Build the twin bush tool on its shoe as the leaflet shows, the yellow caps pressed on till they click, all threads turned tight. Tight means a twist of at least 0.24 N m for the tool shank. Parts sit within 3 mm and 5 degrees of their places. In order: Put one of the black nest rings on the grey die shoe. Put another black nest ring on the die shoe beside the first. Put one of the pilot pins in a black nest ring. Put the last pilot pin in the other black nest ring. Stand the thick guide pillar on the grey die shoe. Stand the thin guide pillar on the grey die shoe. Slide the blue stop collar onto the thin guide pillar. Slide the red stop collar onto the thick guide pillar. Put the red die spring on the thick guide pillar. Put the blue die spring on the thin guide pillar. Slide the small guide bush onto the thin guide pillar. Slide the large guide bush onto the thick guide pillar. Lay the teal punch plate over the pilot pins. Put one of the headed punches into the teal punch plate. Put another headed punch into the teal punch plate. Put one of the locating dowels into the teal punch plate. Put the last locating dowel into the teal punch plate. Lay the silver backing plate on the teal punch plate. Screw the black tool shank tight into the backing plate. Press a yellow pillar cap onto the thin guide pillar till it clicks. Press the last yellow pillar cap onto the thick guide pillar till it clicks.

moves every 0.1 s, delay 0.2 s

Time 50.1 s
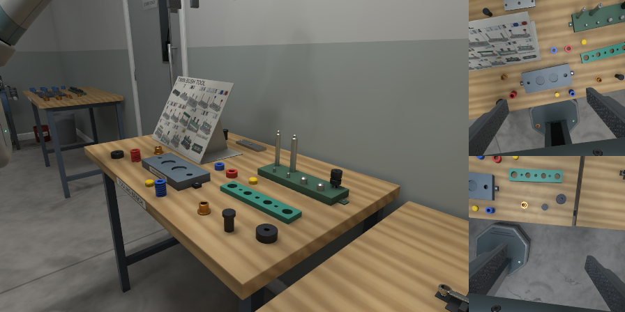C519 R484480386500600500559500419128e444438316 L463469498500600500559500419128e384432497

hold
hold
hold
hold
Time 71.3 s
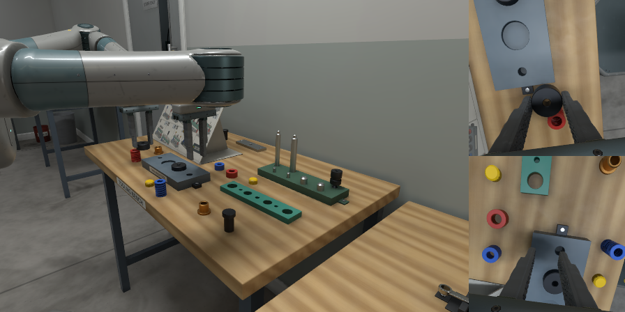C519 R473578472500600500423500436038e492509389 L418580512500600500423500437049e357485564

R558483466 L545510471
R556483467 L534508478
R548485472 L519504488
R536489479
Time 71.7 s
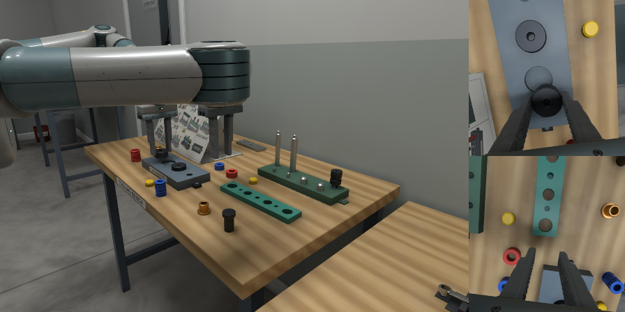C519 R493573461500600500423500436038e493506376 L437584500499600500423499437049e377488553

R520493488
L498499501
R501498499
hold
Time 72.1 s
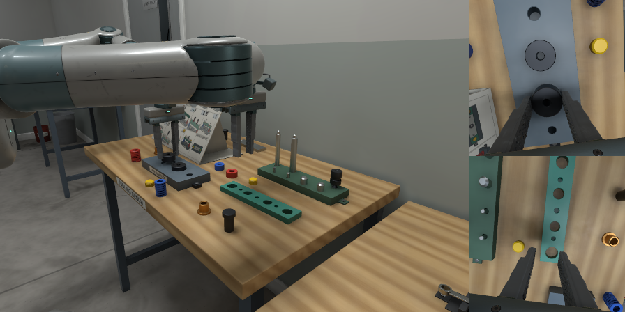C519 R508569453500600500423500436038e493505369 L442586497500600500423500437049e382489550

hold
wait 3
R497498501 L498498501
R497498502 L497498501
hold
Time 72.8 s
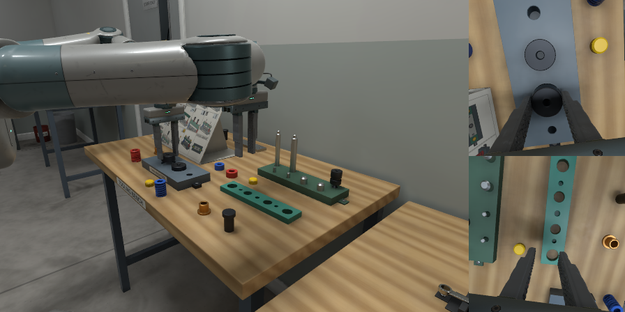C519 R508569452500600500423500436038e493505369 L442586497500600500423500437049e382489550

R498499501
hold
L499498500
hold
L499499500
L499502500
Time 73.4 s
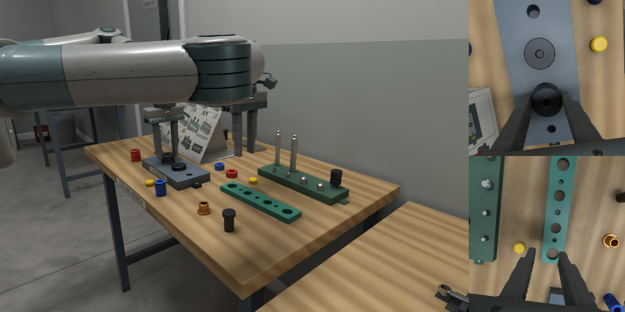C519 R508569453500600500423500436038e493505369 L442586498500600500423500437049e381489550

L499505500
L499507500
L499508500
L499508500
L498506500
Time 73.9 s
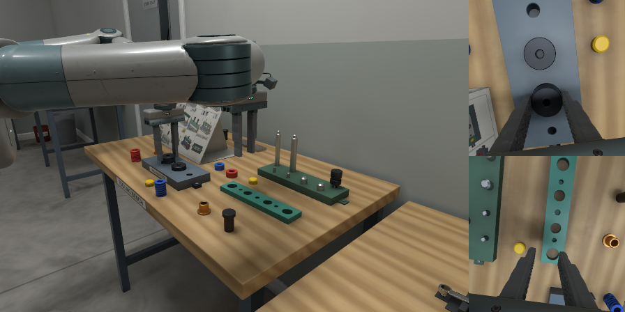C519 R508569453500600500423500436038e493505369 L442588498500600500423500437049e381491550

L498503500
hold
hold
hold
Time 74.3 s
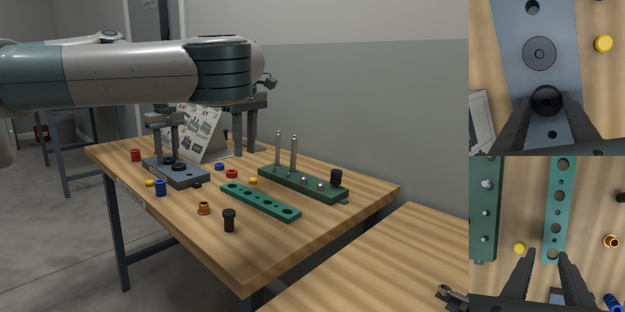C519 R508569453500600500423500436038e493505369 L442590498500600500423500437049e382492550

R507500495500497500500 L499499500500500500513
R518501489500493500500 L499500500
R534503480500487500500
R546504474500482500500 L499498500
R554505469500479500500 L498489500
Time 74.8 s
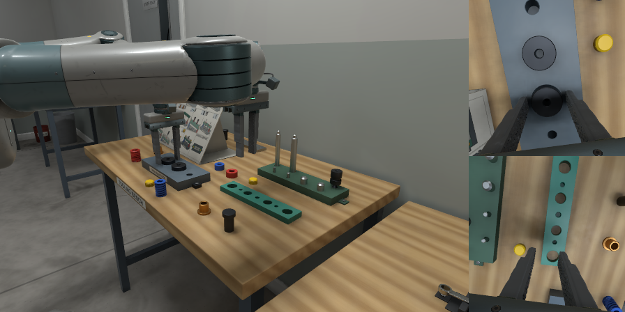C519 R510569452500600500425500434038e493505368 L442590498500600500423500437062e382492550

R557506468500477500500 L495478503
R557506467500477499500 L482471513e481482510
R555505468500478499500 L467471526500500500490e465480520
R546503473500481499500 L454476537
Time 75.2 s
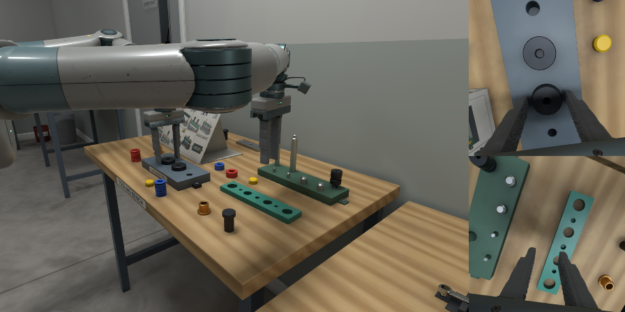C519 R527571442499600500442499419038e493507364 L442588498500600500423500437062e381491551

R535502480500486499500 L448481542
R520501489500491499500 L445485543
L445486543e435495527
L445487543e434496523
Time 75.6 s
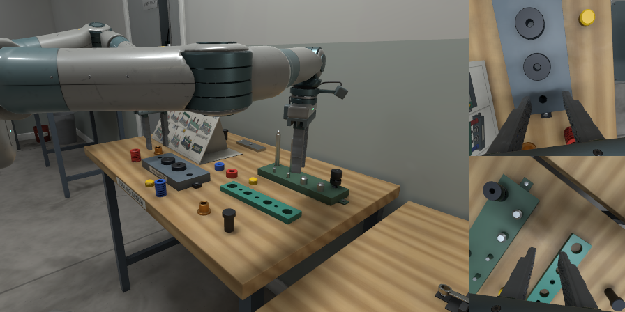C519 R544573432499600500462500408038e493508364 L429579508501600500423501437052e366485559

L446486543e433497519
L445486543e431501516
L445486543
L445487543
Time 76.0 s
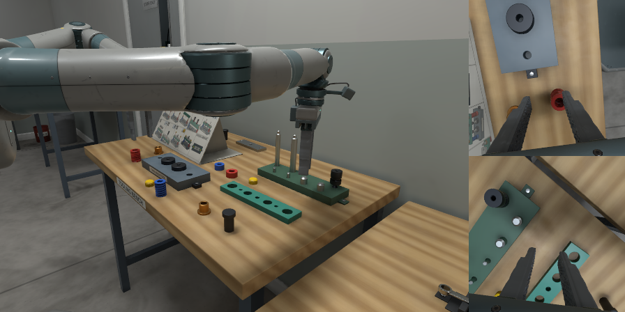C519 R547573431500600500465500406038e493508364 L411575523501600500423501437052e342483568

L447487541
L455489535
L465491526e458505499
L480495515e477502499
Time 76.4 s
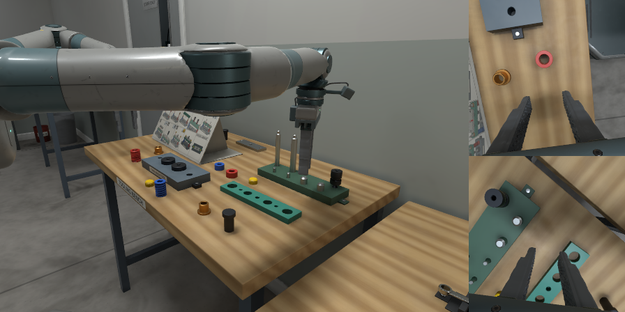C519 R546573431500600500465500406038e493508364 L393570537501600500423501437052e316486572

L491497507
hold
hold
hold
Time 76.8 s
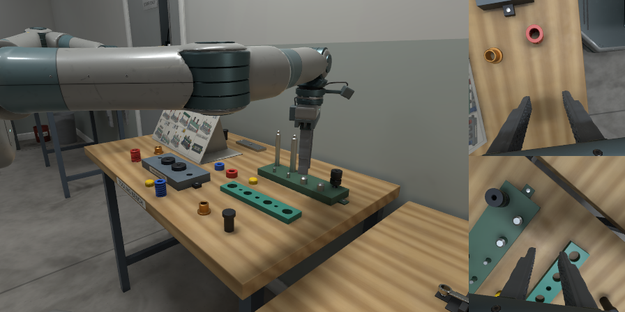C519 R546573431500600500465500406038e493508365 L384568544501600500423500437052e304487572

hold
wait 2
R500499499 L500499499
hold
hold
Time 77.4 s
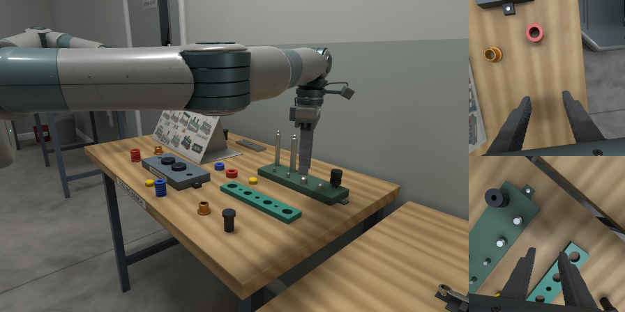C519 R546573431500600500465500406038e493508365 L384568545500600500423500437052e304487572

hold
B501500500
B508500500
B520501500
L501500500 B532502501
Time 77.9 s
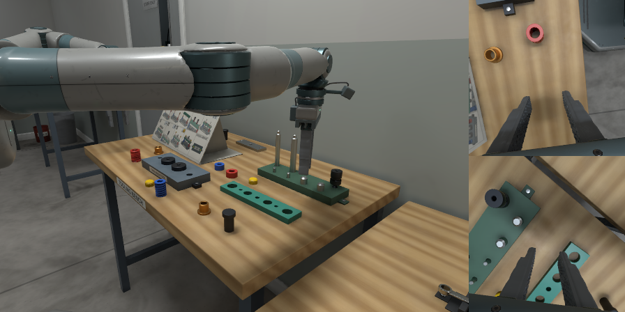C519 R547573431500600500465500406038e493508365 L384568545500600500423500437052e304487572

L503502502500500501500 B539503501
B539502501
B531502500
B517501500
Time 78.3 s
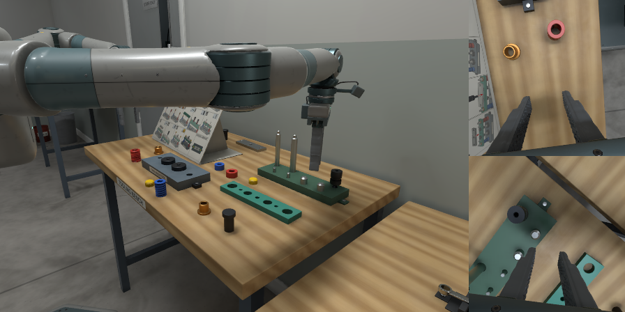C519 R557574441500600500465500406038e502508373 L395569553500600500423500436052e313487579

hold
L495496496
hold
hold
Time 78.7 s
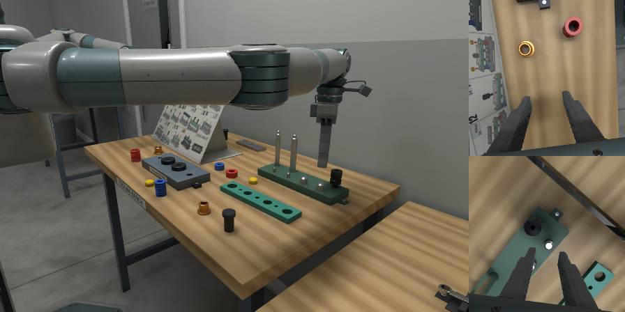C519 R562573444500600500465500406038e509508377 L399568557500600500423500437052e319487585

hold
hold
hold
hold
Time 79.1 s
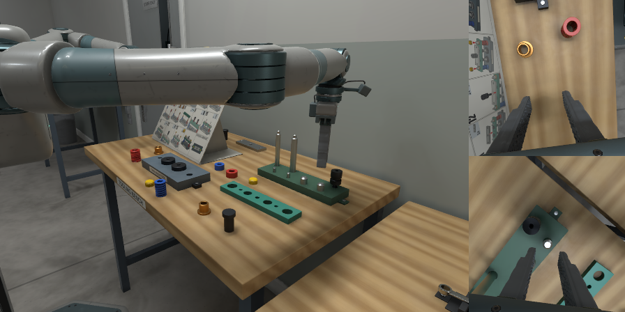C519 R562573444500600500465500406038e508508377 L399569557500600500423500436052e320487584

hold
hold
hold
R500505499
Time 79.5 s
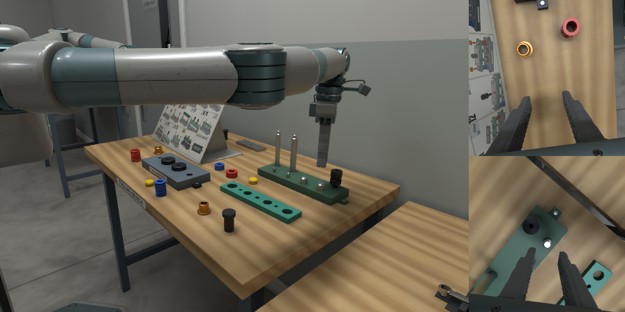C519 R562573444500600500465500406038e508508377 L399568557500600500423500436052e319487584

R500511499
R500524498
R501535498
R501539498
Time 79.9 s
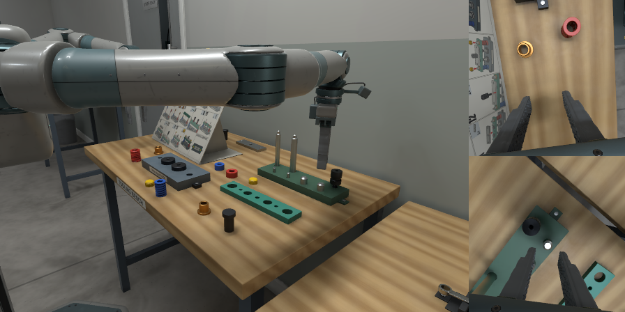C519 R562575444500600500465500406038e508509377 L399568557500600500423500436052e320487584

R500536498
R499527499
R498519499
R499510500
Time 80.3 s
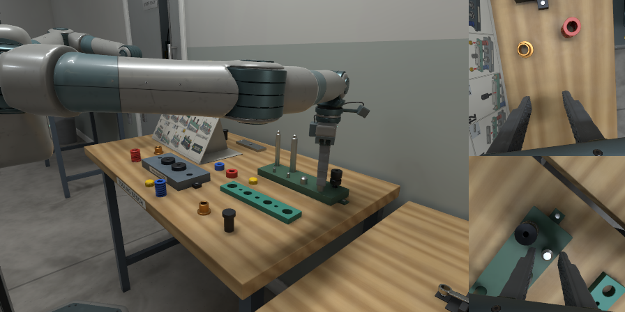C519 R562588444500600500465500406038e508514378 L399568557500600500423500436052e320487584

hold
hold
R499499499500500500462
hold
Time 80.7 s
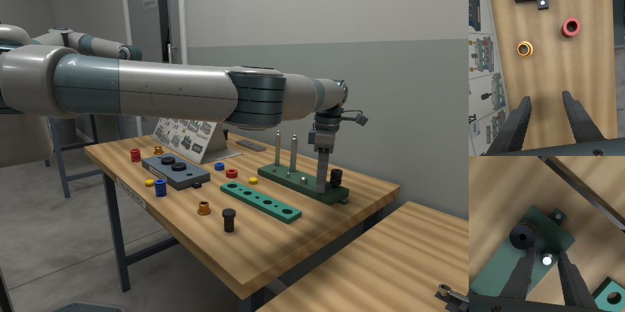C519 R562592444500600500465500406038e508517378 L399568557500600500423500436052e319487584

hold
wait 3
R499490500
R499480500
R498462500
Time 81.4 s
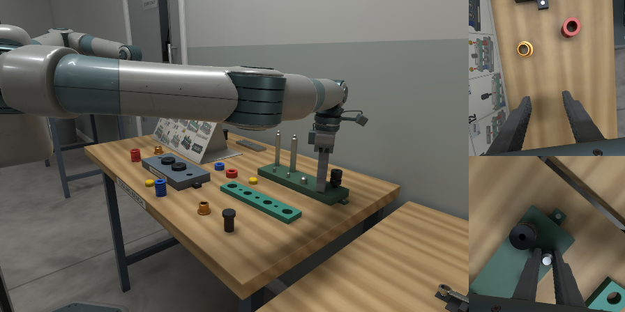C519 R562592444500600500465500406020e508517378 L399568557500600500423500436052e319487584

R494452501
R477456507
R457470514
R440486520
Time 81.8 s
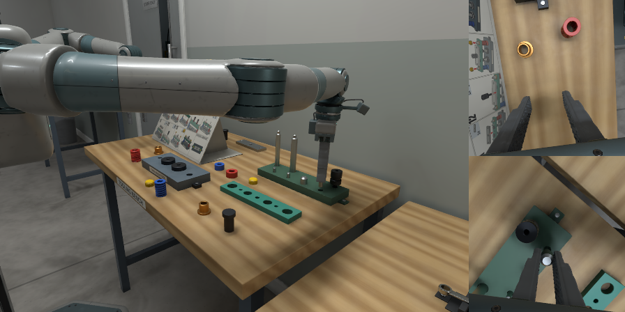C519 R562582444500600500465500406020e508513377 L399568557500600500423500436052e320487584

R433495523
R431499524
R431501524e501499503
R431501524
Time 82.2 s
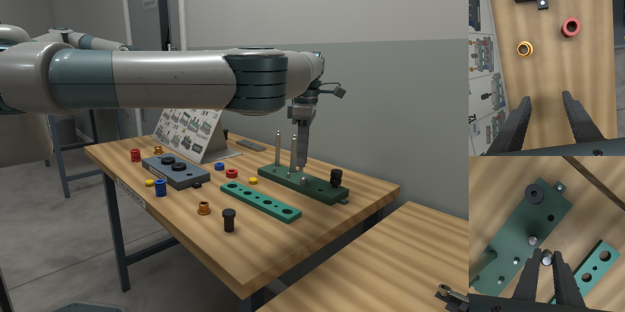C519 R546575450501600500465500406020e508510373 L399568557500600500423500436052e319487584

R430501524
R430502524
R430502524
R431502524
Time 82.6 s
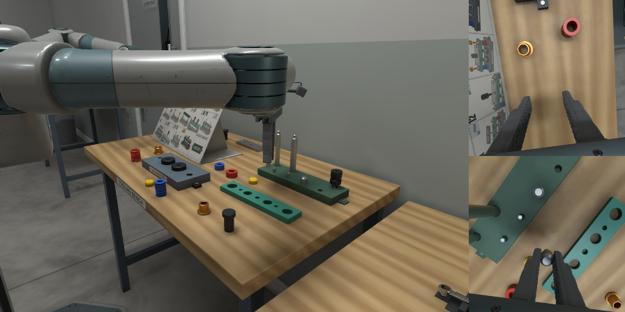C519 R523575458501600500465500406020e508509374 L399568557500600500423500436052e320487584

R431501524
R431501524
R431501524
R431501524e497501544
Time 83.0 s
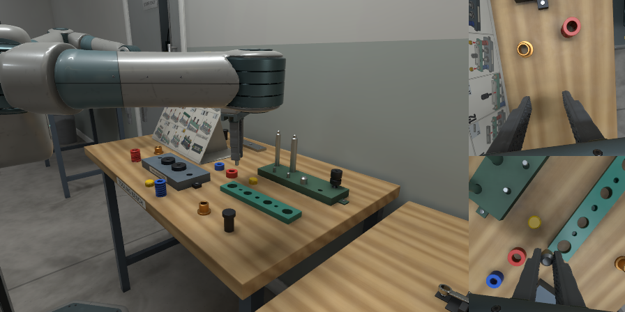C519 R500576466501600500465500406020e508510382 L399568557500600500423500436052e320487584

R431501524e495500548
R432502523
R434504522
R444507519
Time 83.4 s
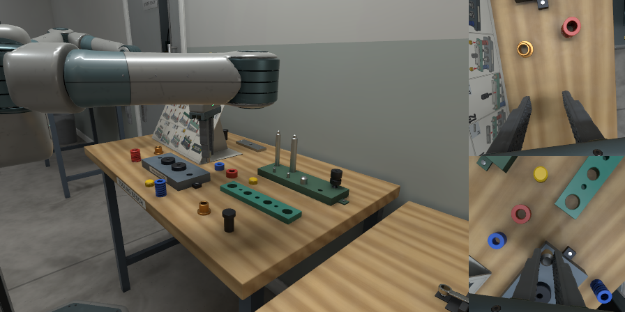C519 R476577475500600500465500406020e508510396 L399568557500600500423500436052e320487584

R457508514
R475506508
R488503502
hold
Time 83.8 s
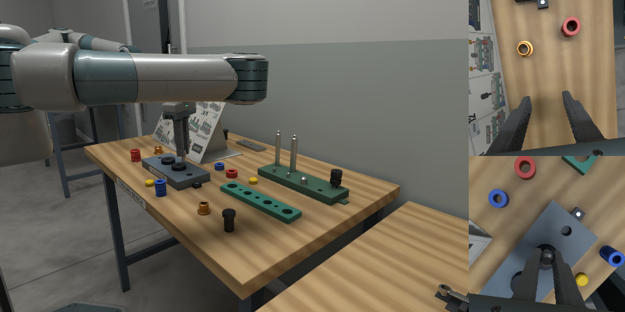C519 R457579482500600499465500406020e504512412 L399568557500600500423500436052e320487584

hold
hold
hold
hold
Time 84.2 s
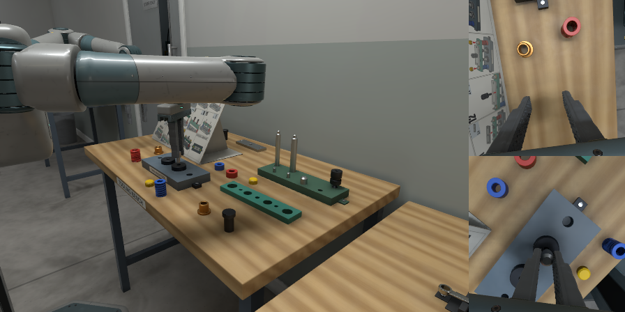C519 R454580483500600500465500406020e504513414 L399568557500600500423500437052e320487584

hold
R501499499
hold
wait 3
R499502498
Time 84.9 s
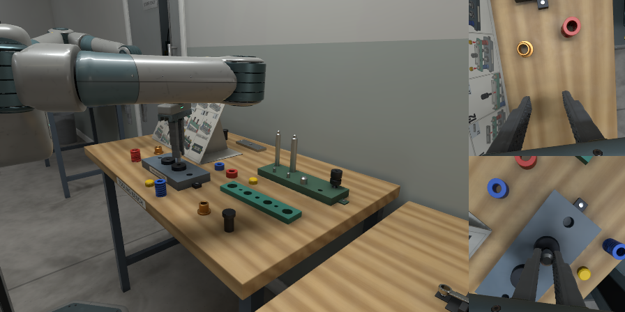C519 R454580483500600500465500406020e504513414 L399568557500600500423500436052e320487584

R499504499
R499507499
R499508499
R499511499
R499513499
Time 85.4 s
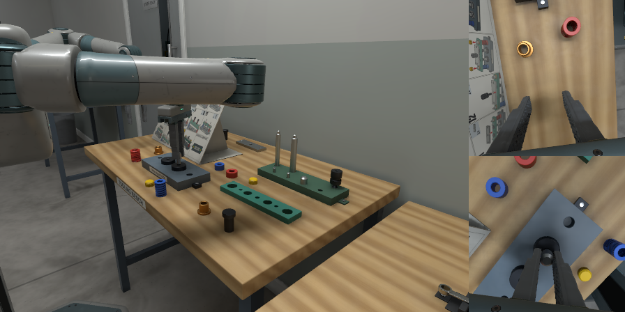C519 R454582483500600500465500406020e504514414 L399568557500600500423500436052e320487584

R500512498
R500510498
hold
hold
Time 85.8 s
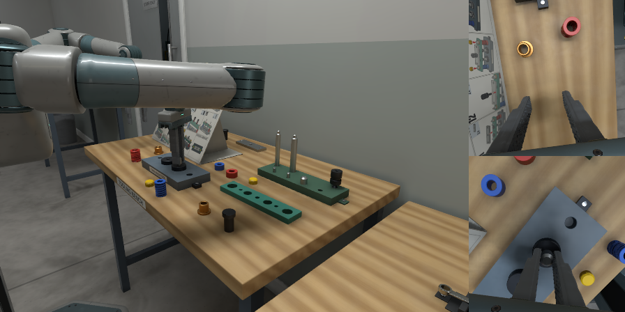C519 R454586483500600500465500406020e503517414 L399568557500600500423500436052e320487584

hold
R500500499500500499513
hold
hold
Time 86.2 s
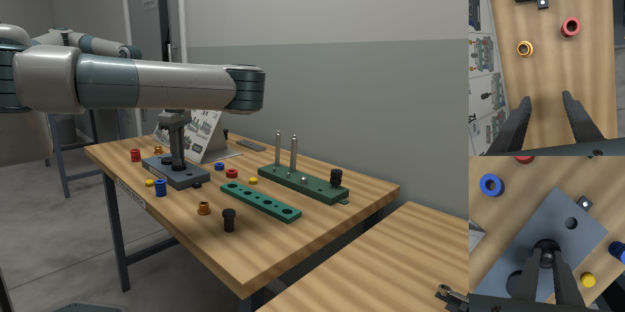C519 R454587483500600500465500406021e503518414 L399568557500600500423500436052e320487584

hold
R499497498
R499489498
R501477498
R508463497500501500500
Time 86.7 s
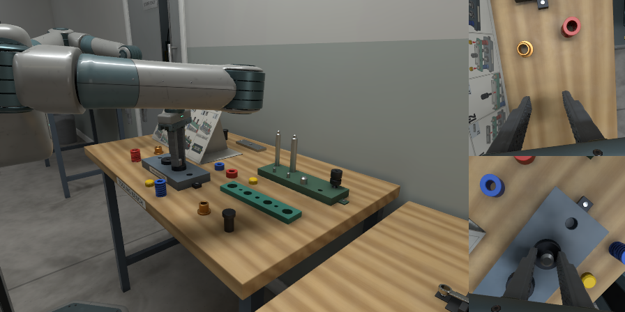C519 R454587483501600500465500406033e503518415 L399568557500600500423500436052e320487584

R517456494500503500500
R534467489500506501500
R550484484500508501504e510490461
R562499481500509500500e510498454
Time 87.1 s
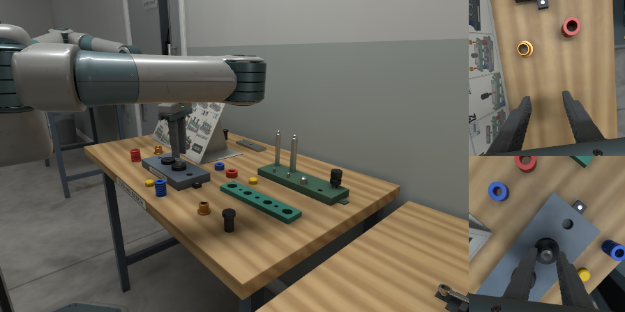C519 R456577483501600500464500407033e504511413 L399568557500600500423500436052e320487584

R566504480500510500500e508501455
R566506480500510499500e506503458
R566506480500510500500
R566506480500510499500
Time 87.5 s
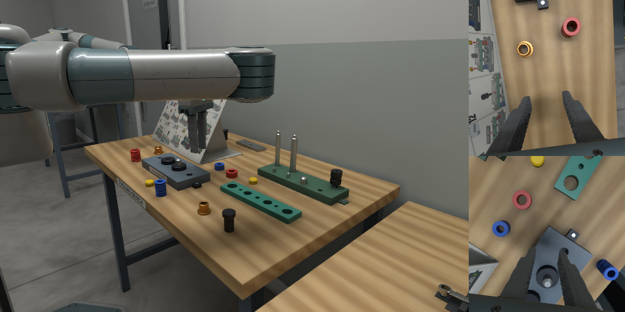C519 R475574477500600500455500411037e507509399 L399568557500600500423500437052e320487584

R566505480500510499500
R566505480500510499500
R566505480500510499500
R566505480500511499500
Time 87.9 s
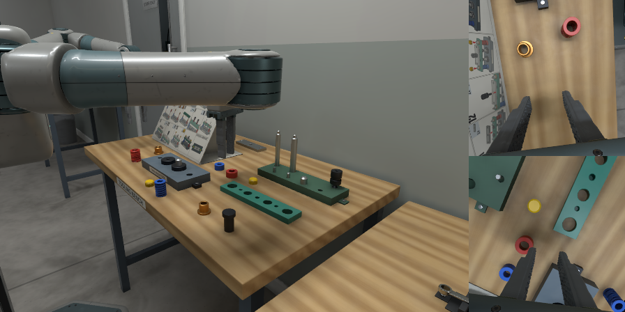C519 R497576471500600500445500417037e508510387 L399568557500600500423500436052e319487584

R566505481501511499500
R565506481501510499500
R566506481500510499500
R566506480500510499500
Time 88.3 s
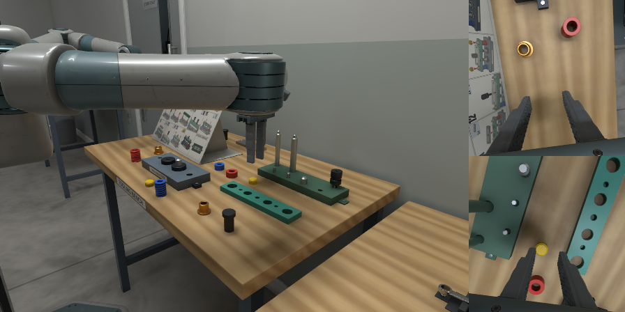C519 R519578464499600500435499424037e508511380 L399568557500600500423500436052e319487584

R564505482500510499500
R554504484500509499500
R540502488500507499500
R523500493
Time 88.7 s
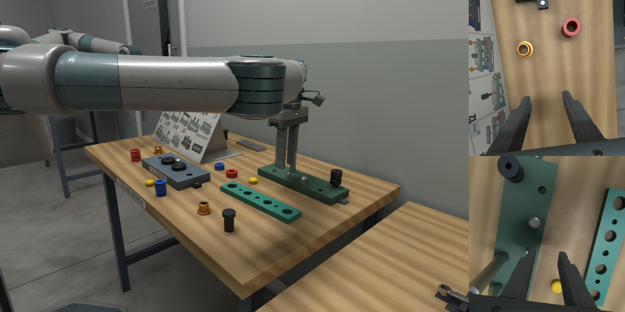C519 R542581458499600500427499432037e508513380 L399568557500600500423500436052e319487584

R510499498
hold
hold
hold
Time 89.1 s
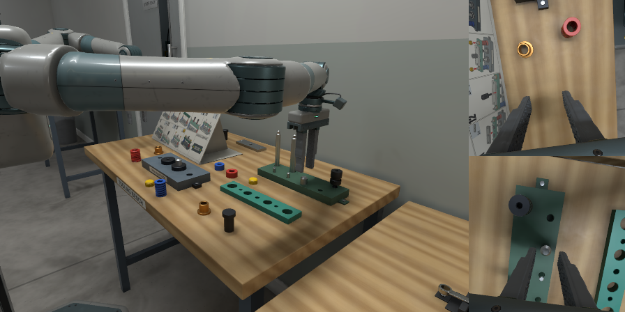C519 R553581455499600500423499437037e508513382 L399568557500600500423500436052e319487584

R499499499
hold
R499502499
R499507500
R499515500
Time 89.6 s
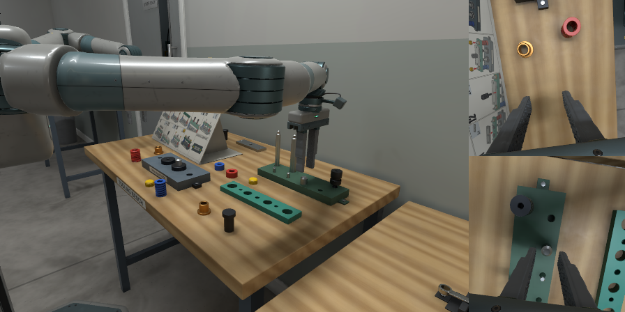C519 R553581455500600500423500437037e508513382 L399568557500600500423500436052e319487584

R499522500
R499524499e499508503
R499521499e499508503
R499514499
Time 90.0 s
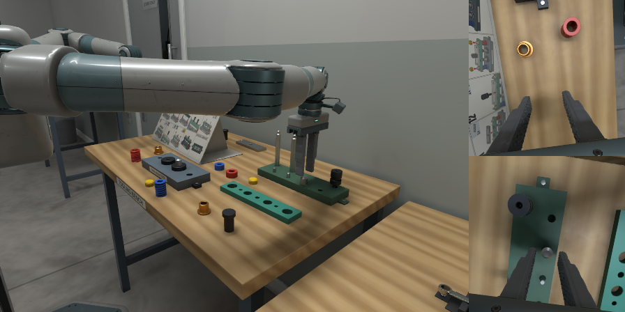C519 R553586455500600500423500437037e508515382 L399568557500600500423500436052e319487584

hold
hold
hold
R499499499500500499463
